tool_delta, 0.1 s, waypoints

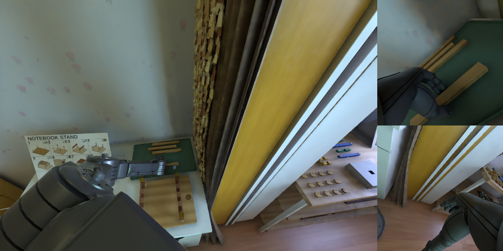R 311 862 -93, -3 100 -9, 31 10 95, 81, tips 13 -10 103, 18 89 104, 3 90 105, -11 90 102, -24 88 86. L -161 829 482, -1 100 5, 22 5 -97, 30, tips 12 -18 104, 20 -61 105, 5 -61 105, -8 -34 55, -18 -33 50. Base. Head 35 45. Camera 1597, 0 70 71, 100 0 0

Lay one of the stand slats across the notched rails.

R500500500500500500500 L500500501500500500498t500498500i500501500m500502500r500500501l500500500 B500500500 E499500
